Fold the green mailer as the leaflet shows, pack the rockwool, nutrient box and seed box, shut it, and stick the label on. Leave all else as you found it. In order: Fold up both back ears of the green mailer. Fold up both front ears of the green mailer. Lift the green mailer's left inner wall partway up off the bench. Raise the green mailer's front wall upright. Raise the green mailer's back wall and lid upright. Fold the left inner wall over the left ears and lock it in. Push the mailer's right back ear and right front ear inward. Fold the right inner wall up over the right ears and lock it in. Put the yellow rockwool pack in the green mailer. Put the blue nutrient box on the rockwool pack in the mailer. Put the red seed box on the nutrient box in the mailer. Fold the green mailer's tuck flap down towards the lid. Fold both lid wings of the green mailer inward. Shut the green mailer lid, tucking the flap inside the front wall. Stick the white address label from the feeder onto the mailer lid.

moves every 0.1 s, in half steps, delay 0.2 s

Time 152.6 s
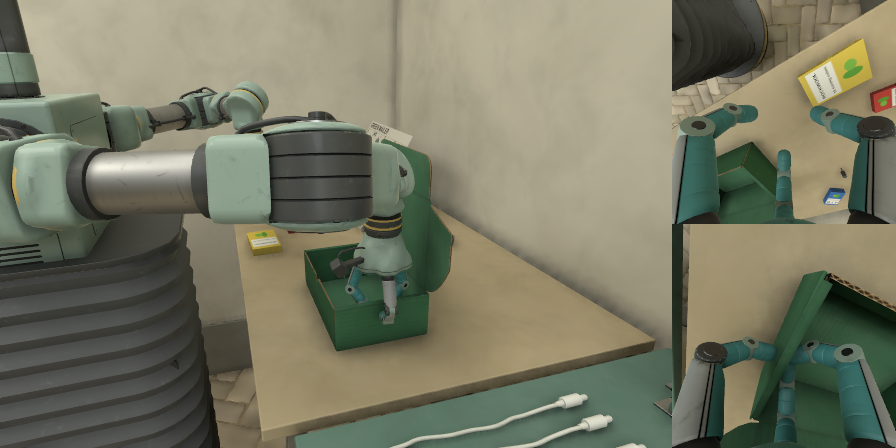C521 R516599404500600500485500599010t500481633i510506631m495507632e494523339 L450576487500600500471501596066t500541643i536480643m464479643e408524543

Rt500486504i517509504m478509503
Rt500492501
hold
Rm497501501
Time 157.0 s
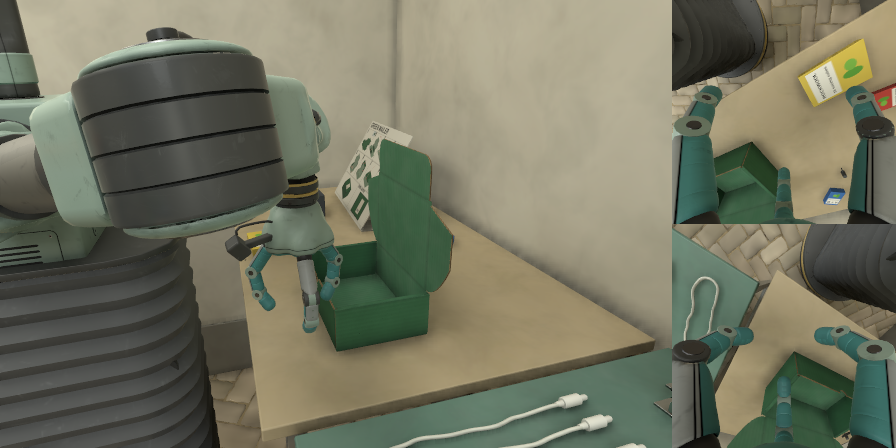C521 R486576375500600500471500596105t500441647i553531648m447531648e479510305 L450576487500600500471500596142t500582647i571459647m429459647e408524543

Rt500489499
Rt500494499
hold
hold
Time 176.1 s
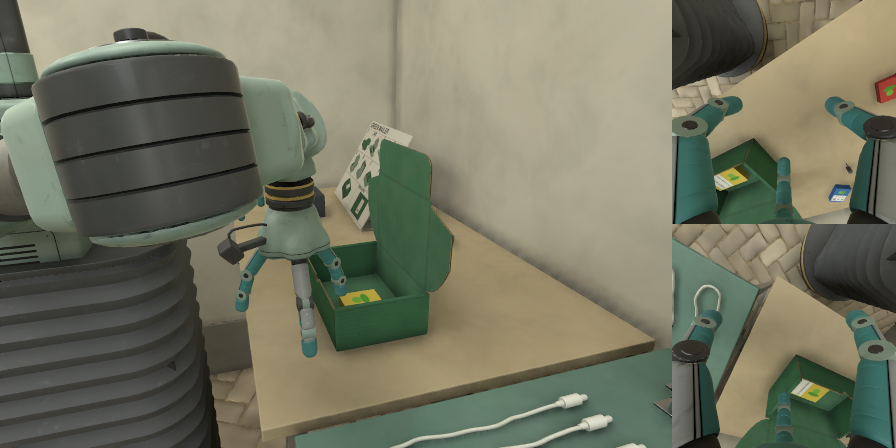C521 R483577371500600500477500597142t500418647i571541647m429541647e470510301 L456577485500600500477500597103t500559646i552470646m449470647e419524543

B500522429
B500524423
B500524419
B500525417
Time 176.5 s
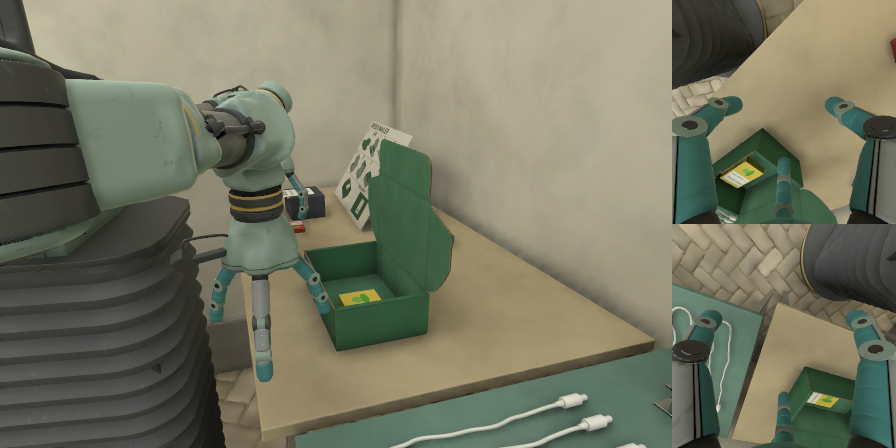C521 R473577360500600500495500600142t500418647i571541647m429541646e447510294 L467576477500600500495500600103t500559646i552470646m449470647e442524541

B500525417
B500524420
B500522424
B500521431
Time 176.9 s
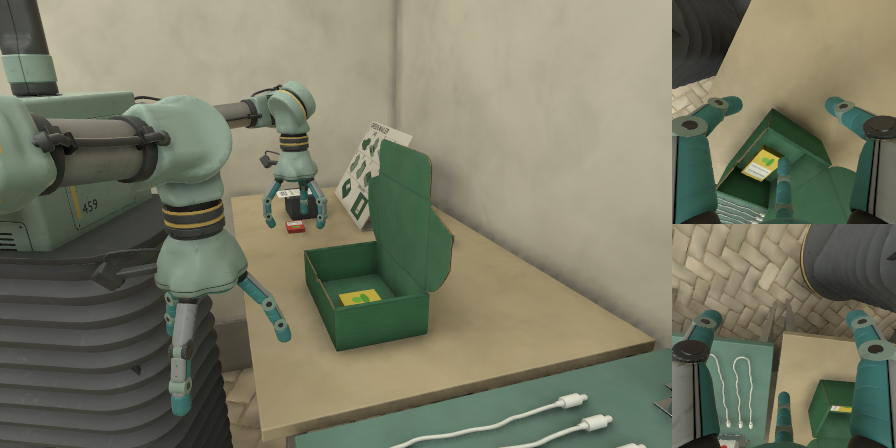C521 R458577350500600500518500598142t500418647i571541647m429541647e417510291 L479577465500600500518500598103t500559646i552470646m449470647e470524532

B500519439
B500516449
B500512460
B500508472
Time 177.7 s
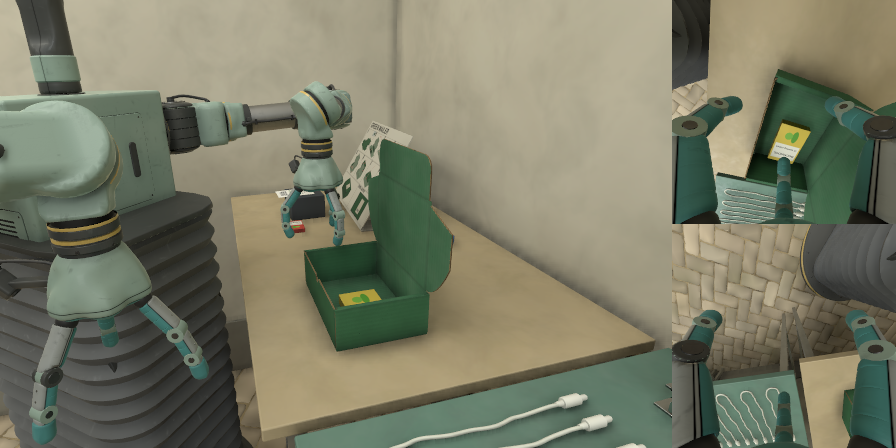C521 R439577342500600500543500590142t500418647i571541647m429541647e387510294 L489577448500600500543500590103t500559646i552470646m449470647e494524517

hold
L498494504500498500500t500501500i499500500m501501500
L496478524500486500500t500497500i495503500m505503500
L491456547500472500500
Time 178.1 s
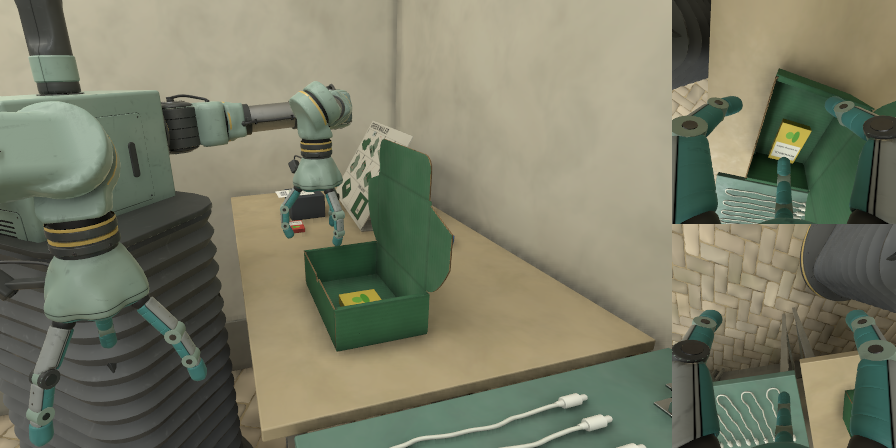C521 R439577342500600500543500590142t500418647i571541647m429541647e388510294 L489577448500600500543500590103t500559646i552470646m449470646e494524518

L488434573500456500500t500496500i495503500m505503500
L484420591500448500500t500497500i497502500
L483410605500438500500
L484402613500432500500t500497500
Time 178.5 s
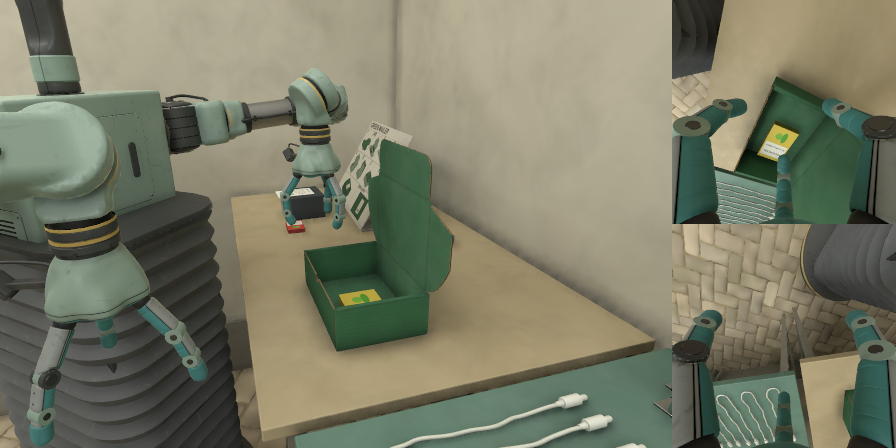C521 R439577342500600500543500590142t500418647i571541647m429541647e388510294 L487568458500600500523500597092t500556646i546473646m454474646e489520527

L498400618500428500500t500501500i499501500m501501500
L520406616500428500500t500498500i494503500m506503500
L559428606501434502500i499500500m501500500
L597452592501442502500t500496500i496502500m504502500
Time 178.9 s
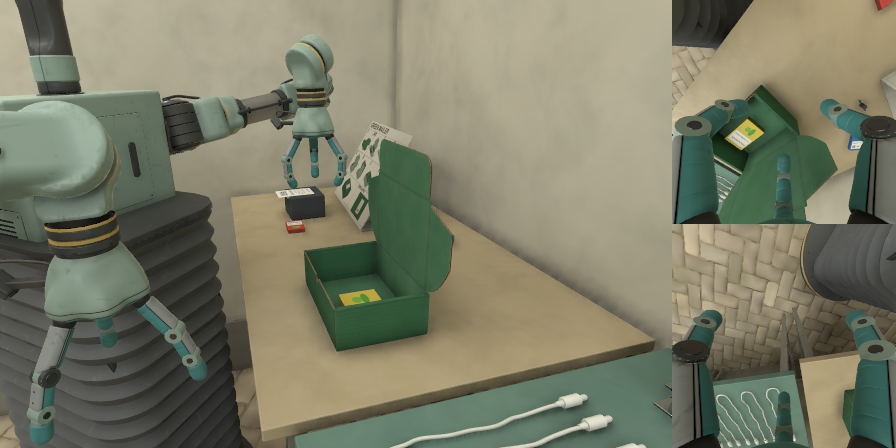C521 R439576342500600500543500590142t500418647i571541647m429541647e388510294 L487552477501600499483501598088t500554646i545475646m456475646e476516543

L627474579503450500500t500499500i502499500m497499500
L642486572503454500500i502499500
L647492568503456500500
L647494565502458499500m499499500e528474468
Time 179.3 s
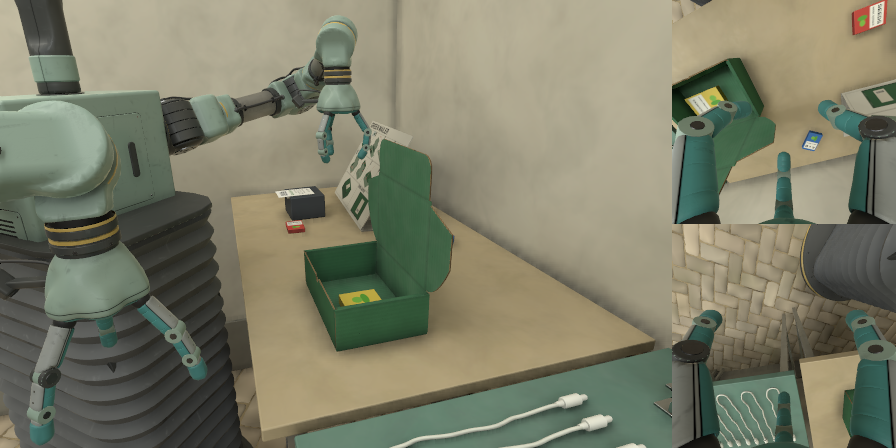C521 R439577342500600500543500590142t500418647i571541647m429541647e388510294 L506545492499600499452501588086t500552646i544475646m456475647e472515547

L646502564503458498500e535470457
L643516561505456496500
L633548554505456496500
L618580545503456498500
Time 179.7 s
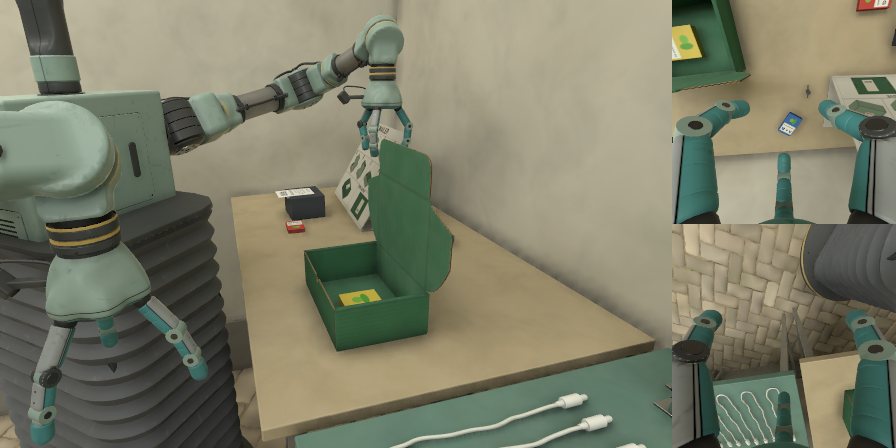C521 R439577342500600500543500590142t500418647i571541647m429541647e388510294 L530546502499600499432500573087t500552646i545474646m455474647e477511541

L601612535503456498500
L588630528503458498500
L576638522503460498500
L563640517500466497500
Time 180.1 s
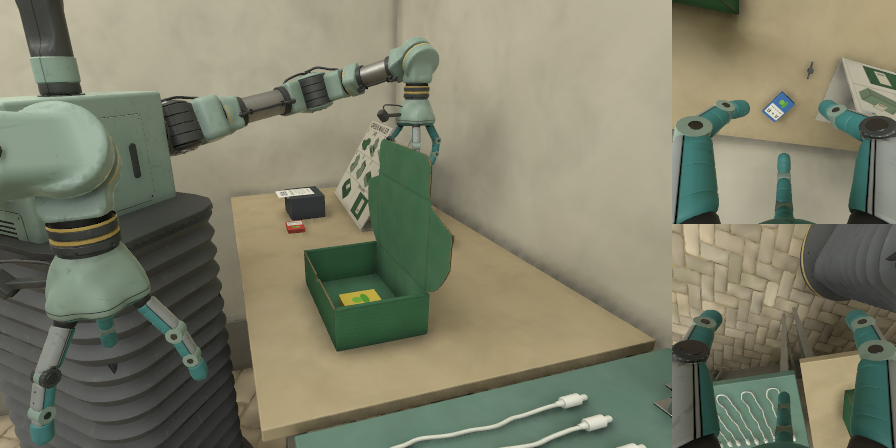C521 R439577342500600500543500590142t500418647i571541647m429541647e388510295 L549561509499600500415499553087t500552646i545474646m455474647e484517534

L546634510500476497500
L526626505500486497500
L511608501
L502588499
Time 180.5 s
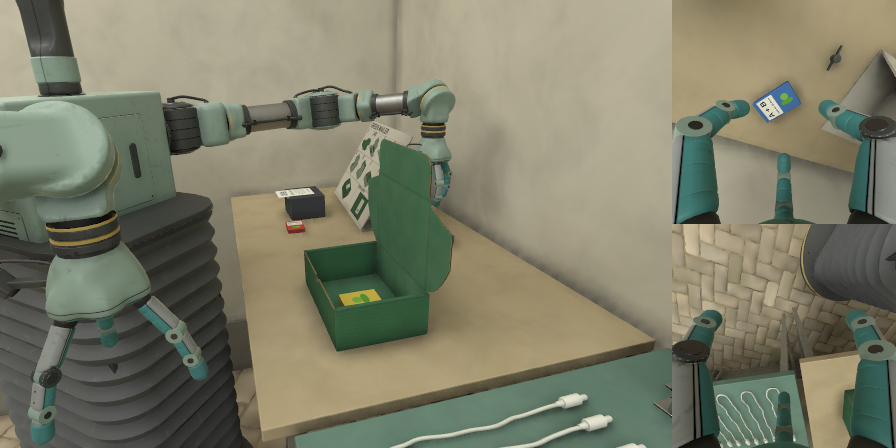C521 R439577342500600500543500590142t500418647i571541647m429541647e388510294 L558584512499600499408499538087t500552646i545474646m455474647e489528528

L499554498502500499500
L496526498
hold
hold
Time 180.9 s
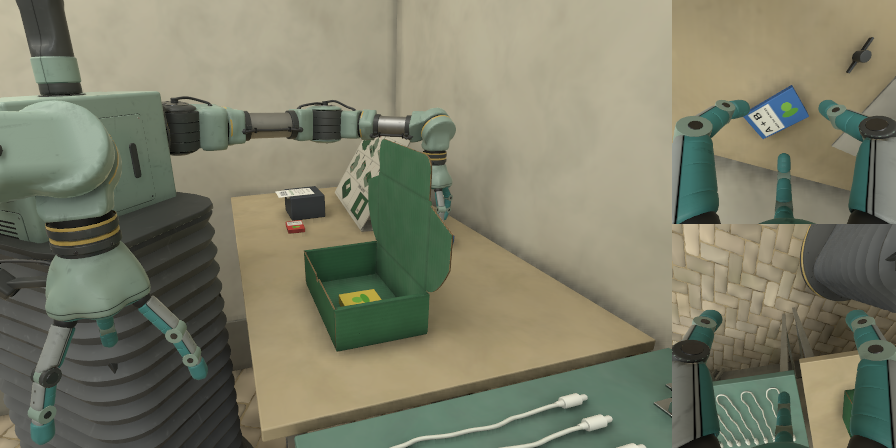C521 R439576342500600500543500590142t500418647i571541647m429541647e388510294 L558596512499600500407500537087t500552646i545474646m455474647e489534527

L497496500
L497500500
L497516500
L497536500500498500500
L497546500
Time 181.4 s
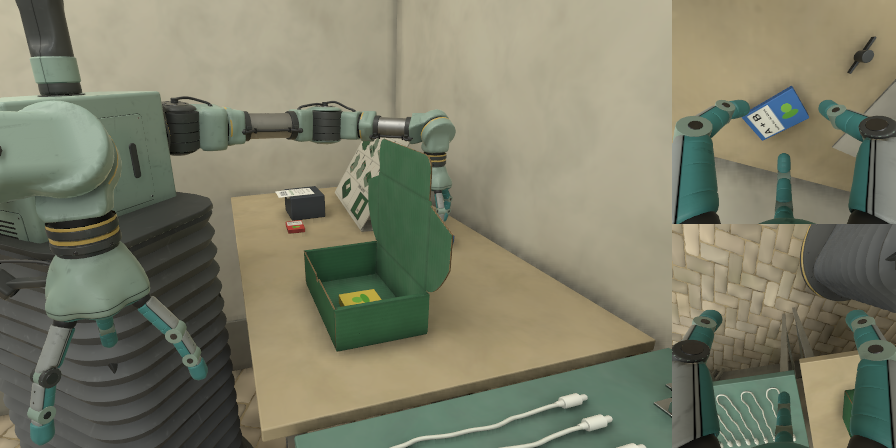C521 R439577342500600500543500590142t500418647i571541647m429541647e388510294 L558597512500600500407500538087t500552646i545474646m455474647e489534527

L497546500
L496536498
L496526498
L496514498
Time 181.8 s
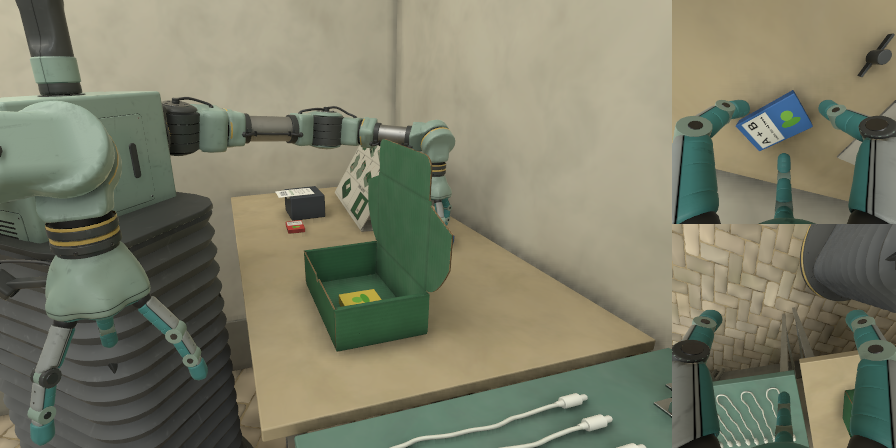C521 R439577342500600500543500590142t500418647i571541647m429541647e388510294 L559604512499600500407499537087t500552646i545474646m455474647e490538526

L497504500
hold
L497498500
hold
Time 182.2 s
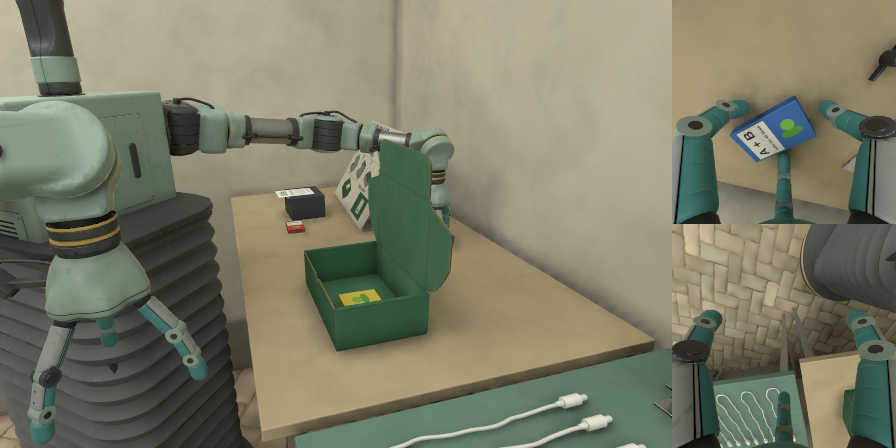C521 R439577342500600500543500590142t500418647i571541647m429541647e388510294 L558607512500600500407500537087t500552646i545474646m455474647e490539525

hold
hold
L496496498
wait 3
Lt500495500i496503500m504502500
hold
Lt500495500i496502500m504502500
Lt500495500i495502500m504503500
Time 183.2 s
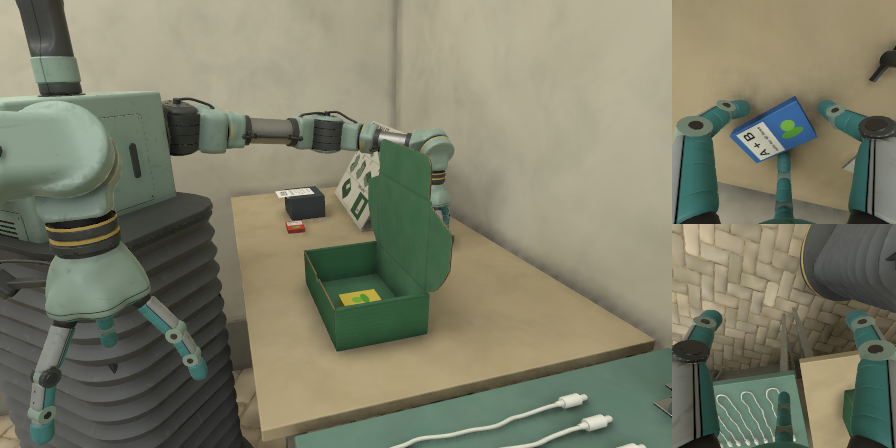C521 R439577342500600500543500590142t500418647i571541647m429541647e388510294 L558607512500600500407500537081t500549646i542476646m458475647e489539525

Lt500495500i496502500m504503500
Lt500495500i496502500m504503500
Lt500495500i496503500m504502500
Lt500495500i496503500m505502500
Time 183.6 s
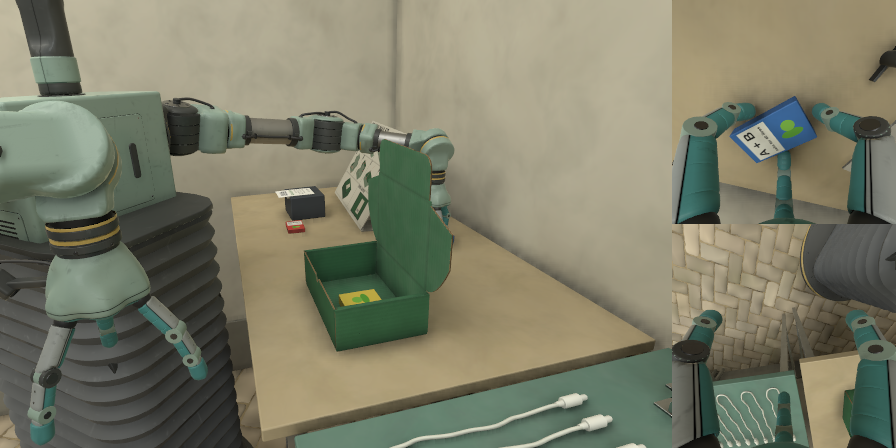C521 R439577342500600500543500590142t500418647i571541647m429541647e388510294 L558607512500600500407500537071t500543646i538478647m462478647e489539525

Lt500495500i496503500m505502500
Lt500495500i496502500m504502500
Lt500495500i499500500m501500500
Lt500499500i498501500m502501500
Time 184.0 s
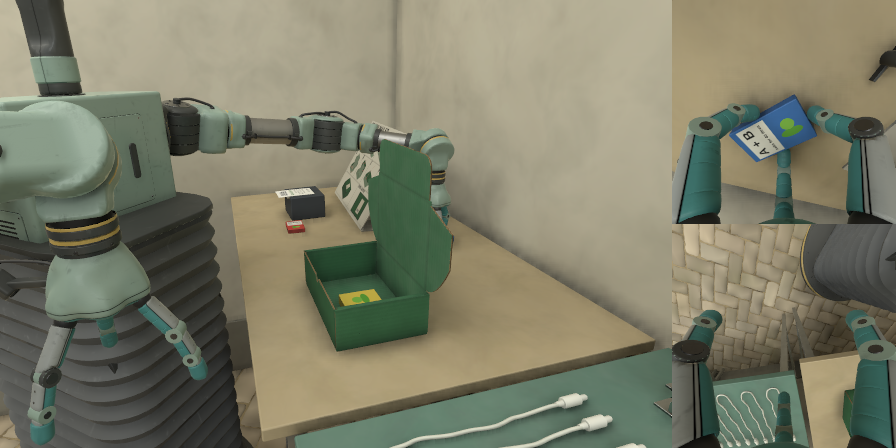C521 R439577342500600500543500590142t500418647i571541647m429541647e388510294 L558607512500600500407500537061t500537647i534481647m466480647e489539525

Lt500496499i493504498m507504498
Lt500494498i488506497m512507497
Lt500492498i487507497m513507497
Li488506497m512506497
hold
Lm512505497
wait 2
L496480498
L498462497
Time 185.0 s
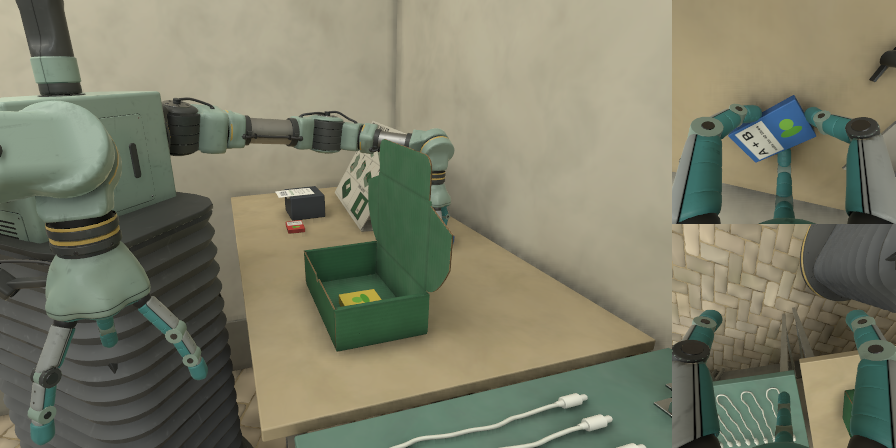C521 R439577342500600500543500590142t500418647i571541647m429541647e388510294 L558608512500600500407500537057t500535646i533482646m467481646e489539525

L499440498
L499422498
L497402500499508498500
L493384498500514500500
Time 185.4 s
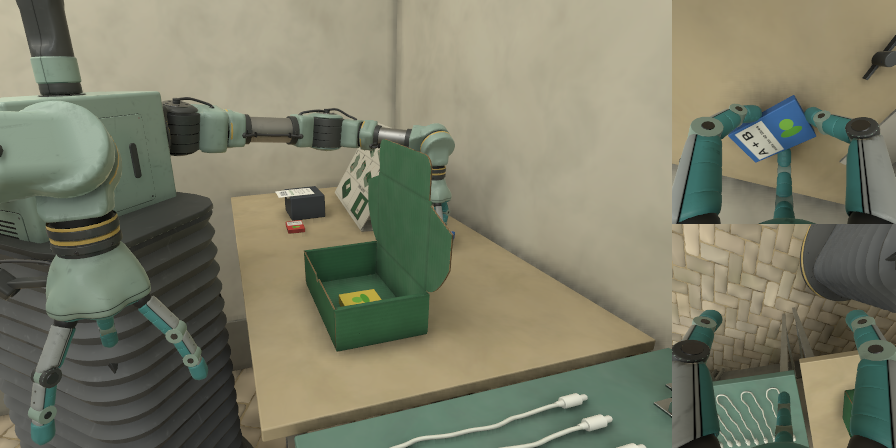C521 R439577342500600500543500590142t500418647i571541647m429541647e388510294 L558602512500600500407500537057t500535646i533482646m467481646e489536526

L486368495500524500500
L474356490500530500500
L456354486500536500500i488504497m512504497
L440356481500536500500
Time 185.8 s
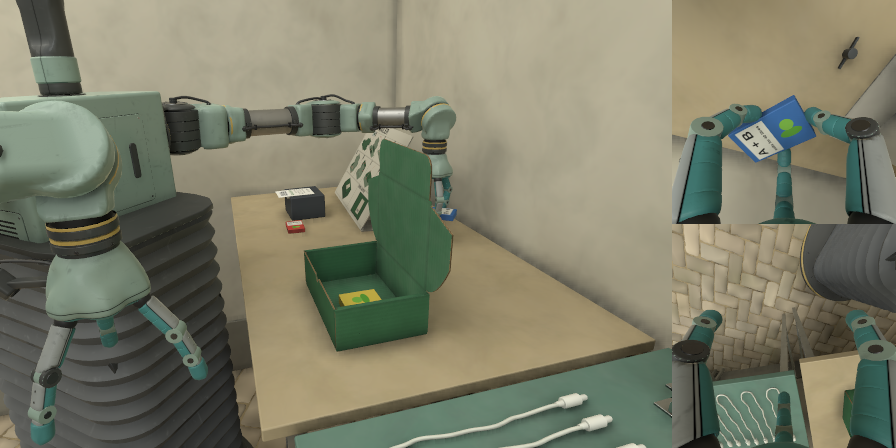C521 R439577342500600500543500590142t500418647i571541647m429541647e388510294 L558583511500600500411500545057t500535646i533482646m467481646e488526528

L426362476500536500500
L418368473500536500500
L402386465500538500500
L387408456501540502500
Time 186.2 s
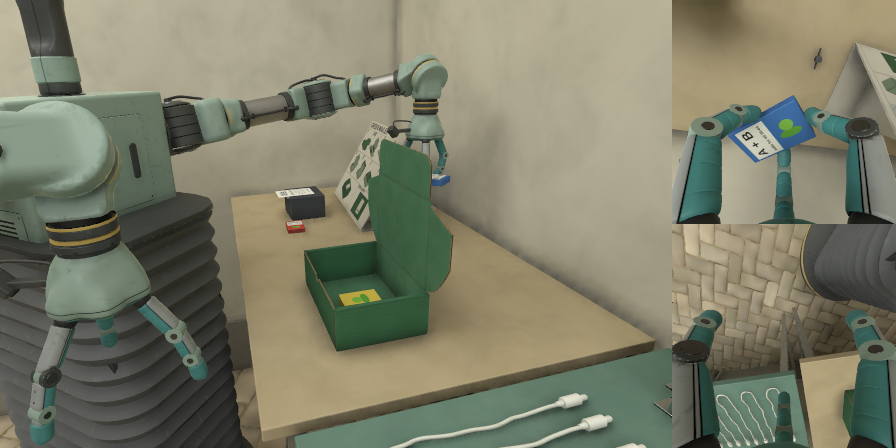C521 R439577342500600500543500590142t500418647i571541647m429541647e388510294 L548559508501600500422501563057t500534646i533482646m467481646e483515535

L370444447501540502500
L362472443501538502500
L355494440500536503500
L354502439498536501500
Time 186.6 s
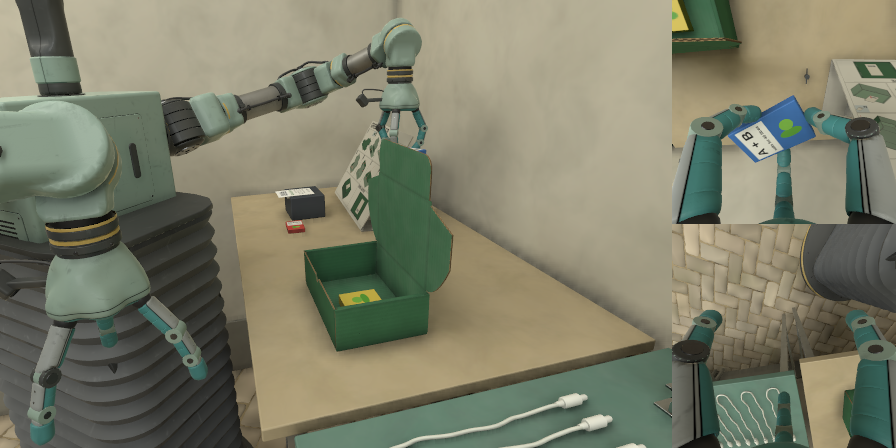C521 R439577342500600500543500590142t500418647i571541647m429541647e388510295 L530545501501600500438500579057t500534646i533482646m467481646e476511542

L353504437498536501500
L356508435498536501500
L369518422500534503500
L393532408500532503500
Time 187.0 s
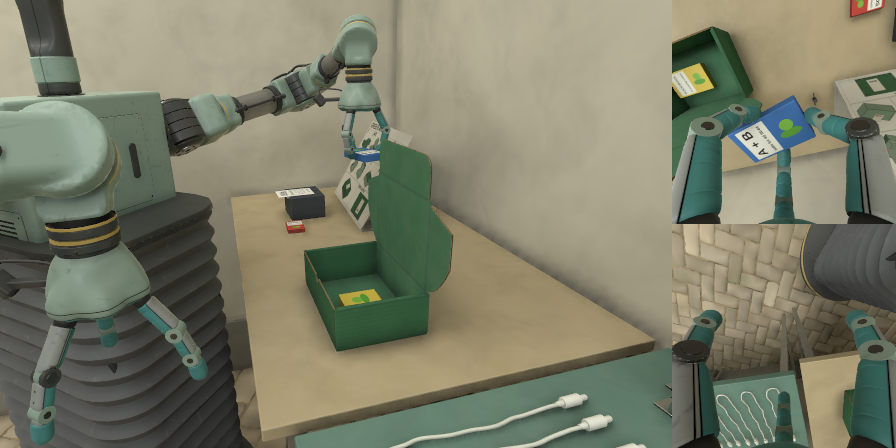C521 R439577342500600500543500590142t500418647i571541647m429541647e388510295 L506545491501600500456500590057t500534646i533481646m467481646e472514547

L443550390500522503500
L492564379500512503500
L531574374
L549578374i487504497m513504497
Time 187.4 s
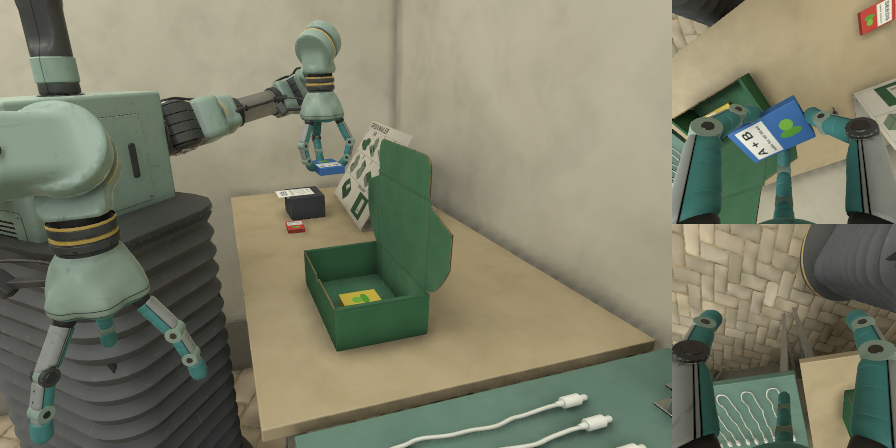C521 R439576342500600500543500590142t500418647i571541647m429541647e388510295 L490551476501600501472500596057t500534646i533481646m467481646e480515539

L552578378e571532396
L553576383497500500500e561530397
L548570392e551530402
L542562404e541532410
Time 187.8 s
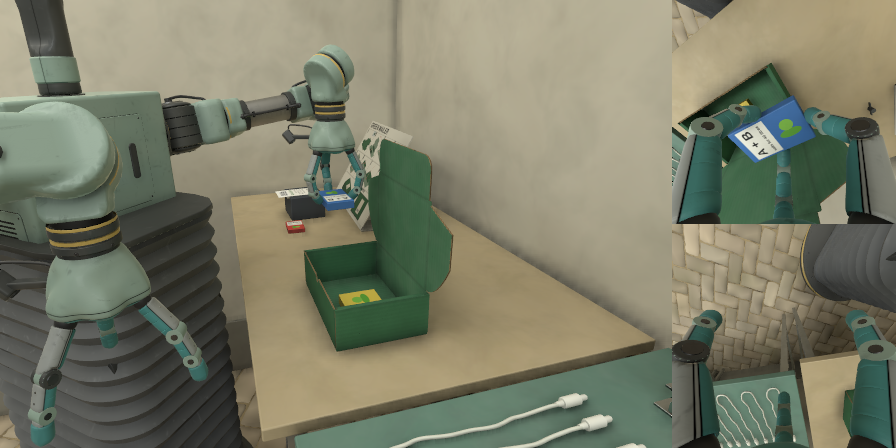C521 R439577342500600500543500590142t500418647i571541647m429541647e388510294 L498564455500600501473499596057t500534646i533481646m467481646e492520521

L536552419e533536421
L530542434e524528433
L520526457
hold
